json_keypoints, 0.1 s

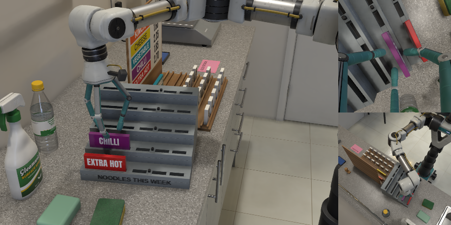R 632 16 119, -10 1 -99, 77 63 -7, 41, tips 0 -27 200, 23 13 199, -24 14 199. Base. Camera 227 921 728, 22 -84 -49, -97 -26 0
{"arm": {"points": [644.9, 14.0, 238.0, 608.8, -3.6, 120.9, 656.1, 34.8, 116.5], "thumb": [0.0, -26.8, 199.5], "index": [23.2, 13.4, 199.2], "middle": [-23.5, 13.5, 199.4]}, "base": [0.0, 0.0, 0.000]}

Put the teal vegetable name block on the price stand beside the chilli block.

{"arm": {"points": [632.3, -4.9, 283.0, 600.0, -28.5, 165.8, 642.1, 15.9, 161.3], "thumb": [0.0, -27.3, 199.5], "index": [22.9, 13.2, 199.1], "middle": [-24.0, 13.7, 199.0]}, "base": [0.1, 0.2, 0.000]}
